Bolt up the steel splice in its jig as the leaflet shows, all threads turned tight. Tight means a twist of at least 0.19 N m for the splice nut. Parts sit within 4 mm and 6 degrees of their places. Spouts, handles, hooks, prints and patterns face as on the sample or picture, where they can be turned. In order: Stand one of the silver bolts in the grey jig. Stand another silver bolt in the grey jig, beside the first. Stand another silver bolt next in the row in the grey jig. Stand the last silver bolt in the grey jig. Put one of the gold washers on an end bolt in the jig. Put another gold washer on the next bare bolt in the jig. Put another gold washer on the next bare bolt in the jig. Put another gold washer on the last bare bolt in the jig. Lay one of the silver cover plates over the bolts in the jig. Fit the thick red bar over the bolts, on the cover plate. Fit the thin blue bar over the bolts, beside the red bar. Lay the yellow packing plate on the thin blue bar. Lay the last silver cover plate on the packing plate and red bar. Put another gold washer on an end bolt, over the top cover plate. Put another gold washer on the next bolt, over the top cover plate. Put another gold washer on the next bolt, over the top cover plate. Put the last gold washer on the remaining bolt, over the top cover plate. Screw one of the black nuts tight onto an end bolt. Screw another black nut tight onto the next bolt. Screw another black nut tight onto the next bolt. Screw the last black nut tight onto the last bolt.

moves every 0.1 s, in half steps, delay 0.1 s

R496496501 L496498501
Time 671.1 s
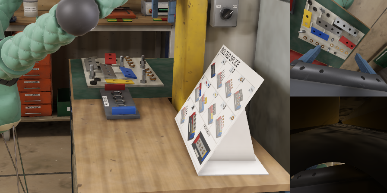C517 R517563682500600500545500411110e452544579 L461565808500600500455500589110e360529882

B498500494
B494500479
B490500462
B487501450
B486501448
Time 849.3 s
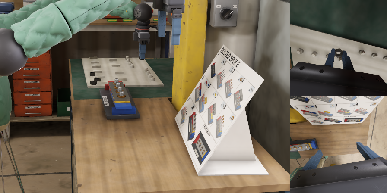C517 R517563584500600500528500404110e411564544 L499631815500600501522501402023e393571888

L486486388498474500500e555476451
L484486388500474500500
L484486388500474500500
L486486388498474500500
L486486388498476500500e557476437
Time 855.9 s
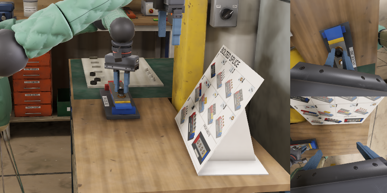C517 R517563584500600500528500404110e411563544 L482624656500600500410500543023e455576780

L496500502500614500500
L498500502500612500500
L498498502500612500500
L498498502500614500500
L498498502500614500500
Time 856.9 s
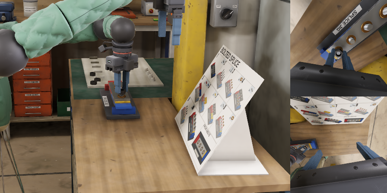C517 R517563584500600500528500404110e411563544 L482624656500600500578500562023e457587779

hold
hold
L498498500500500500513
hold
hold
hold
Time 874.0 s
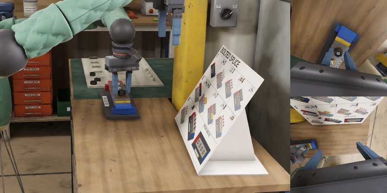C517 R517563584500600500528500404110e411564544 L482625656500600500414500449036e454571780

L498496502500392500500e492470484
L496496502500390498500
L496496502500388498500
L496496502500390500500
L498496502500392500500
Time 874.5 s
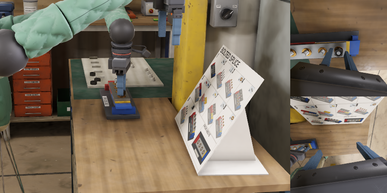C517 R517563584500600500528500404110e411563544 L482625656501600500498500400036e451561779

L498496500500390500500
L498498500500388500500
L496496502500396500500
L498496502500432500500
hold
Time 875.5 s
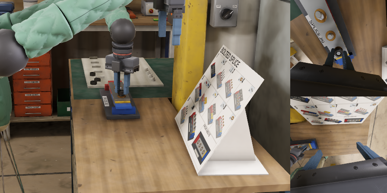C517 R517563585500600500528500404110e412563544 L482625656500600501588500453023e446549776

L496496502500508500500
L496496502500546500500
L496496502500586500500
L496496500500604500500
L496496500500610500500
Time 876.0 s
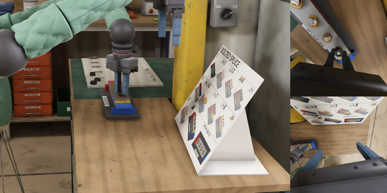C517 R517563584500600500528500404110e411563544 L482625656501600501569500428023e448553778

L496496500500612500500
L496496502498612500500
L496496502500612502500
L496496500500612502500
L496496500500610500500
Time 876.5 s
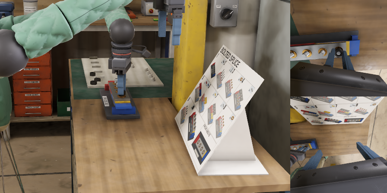C517 R517563584500600500528500404110e411563544 L482625656501600500475500403023e452564780

L496496500498610500500
L496496502500610502500
L496496500500610502500
L496496500500610500500
L496496500500610500500
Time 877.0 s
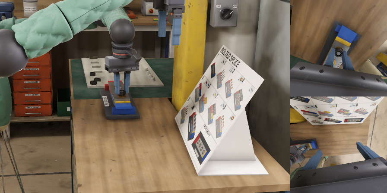C517 R517563584500600500528500404110e411564544 L482625656500600500405500469023e454572780

L496496502500608502500
L496496502500612502500
L496496502500612500500
L496496500500610500500
L496496500500608500500
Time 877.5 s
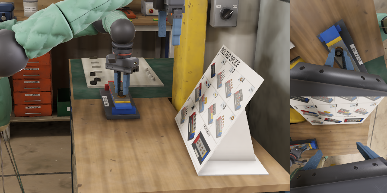C517 R517563584500600500528500404110e411564544 L482625656500600500423500564023e456579780

L496496500500612500500
L496496502500612500500
L496496502500610502500
L496496502500610500500
L496496502500610500500
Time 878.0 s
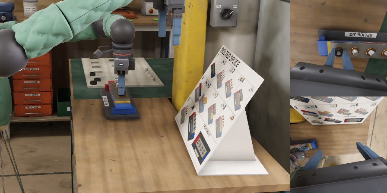C517 R517563584500600500528500404110e411564544 L482625656500600500512500599023e457585780

L496496502502612500500
L496496502502604500500
L496496502500568500500
hold
hold
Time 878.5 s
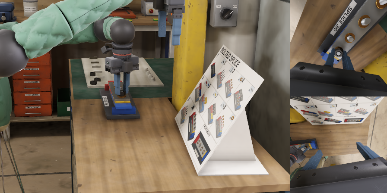C517 R517563584500600500528500404110e411563544 L482625656500600500584500554023e457588779

hold
L496496502500500500513
hold
hold
hold
L498498500500474500500
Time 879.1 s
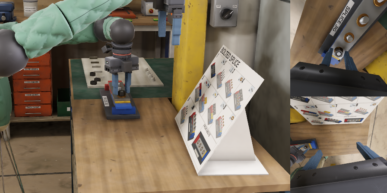C517 R517563585500600500528500404110e411563544 L482625656500600500585500552036e457588779

L498498500500432500500
L498496500500402500500
L498496502500392500500
L498498502500390500500
L498498502500388500500
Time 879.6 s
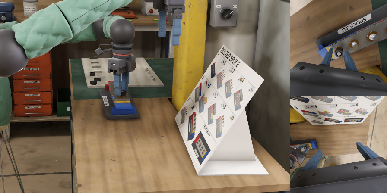C517 R517563584500600500528500404110e411563544 L482625656500600500540500591036e457586779

L496496502500390500500
L496496500498388500500
L498496500498388500500
L498496502500388500500
L498496502500390500500
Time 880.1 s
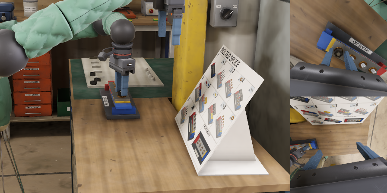C517 R517563584500600500528500404110e411563544 L482625656500600499444500583036e456581780

L496496500500390500500
L496498502500388500500
L498498502500390500500
L498496502500390498500
L498496502500390500500
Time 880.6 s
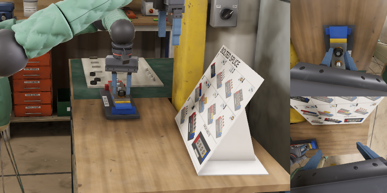C517 R517563584500600500528500404110e411563544 L482626656500600500400500497036e455575780

L498496500500392500500
L498496502500388500500
L496496502500390498500
L498496502500390498500
L498496500500388500500
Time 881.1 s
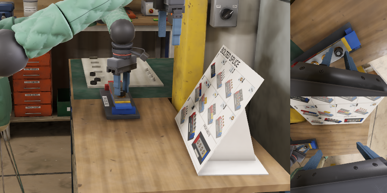C517 R517563584500600500528500404110e411563544 L482625656500600500449500414036e453567780

L498496500500390500500
L496496502500390500500
L496496502500390500500
L498498502500392500500
L498496502500390498500
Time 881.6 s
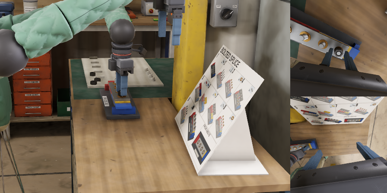C517 R517563584500600500528500404110e411563544 L482625656500600500546500411036e450558779

L496496502500412500500
L496496500500456500500
hold
hold
L498496502500500500464
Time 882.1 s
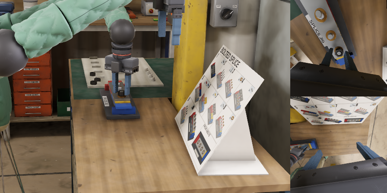C517 R517563584500600500528500404110e411563544 L482625656500600501588500453036e447552777

hold
hold
hold
hold
hold
L496498502498524498500
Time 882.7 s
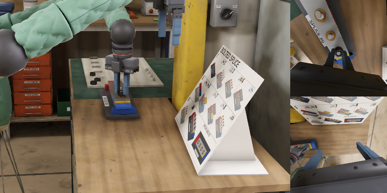C517 R517563584500600500528500404110e411563544 L482625656500600501588501453023e447552777

L496498502498568500500
L498498502500598500500
L498498502500610500500
L498498502500612500500
L498498500500612500500
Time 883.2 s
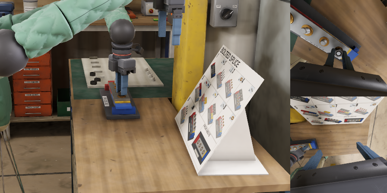C517 R517563584500600500528500404110e411563544 L482625656500600501545500411023e450558779

L496498500500610500500
L496498500498610500500
L498498500498610500500
L498498500498610500500
L496498500498610500500
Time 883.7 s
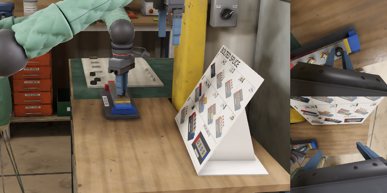C517 R517563585500600500528500404110e411563544 L482625656501600500448501415023e453568780

L496498500500610500500
L496498500500610502500
L496498500500610502500
L496498500498610502500
L496498500500612502500
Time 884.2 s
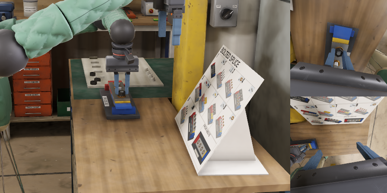C517 R517563584500600500528500404110e411564544 L482626656501600500400501497023e455576780

L496498500500612502500
L496498500500610500500
L494498500500612500500
L494498500500612502500
L496498500500610502500
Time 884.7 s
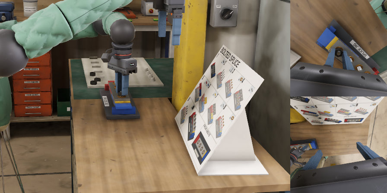C517 R517563584500600500528500404110e411564544 L482626656500600500445501583023e456582780

L494498502500612502500
L494498502500612500500
L494498502502610500500
L496498502502610500500
L496498502502610500500
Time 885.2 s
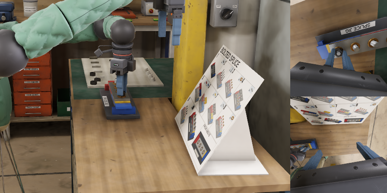C517 R517563584500600500528500404110e411564544 L482626656500600500541500591023e457586780

L496498502502588500500
L496498502502546500500
hold
hold
L496496502500500500513
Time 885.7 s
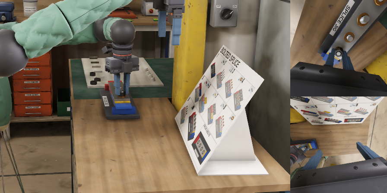C517 R517563584500600500528500404110e411563544 L482626656500600500585500552023e457588779

hold
hold
hold
L498498502500492500500
L498498502500454500500
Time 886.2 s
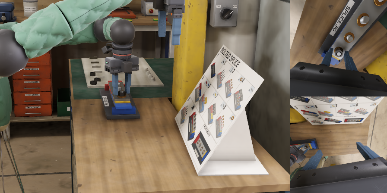C517 R517563584500600500528500404110e411563544 L482626656500600500586500552036e457588779

L498496502500414500500
L496496502500392500500
L496498500500390500500
L498498500500390500500
L498496502500388500500
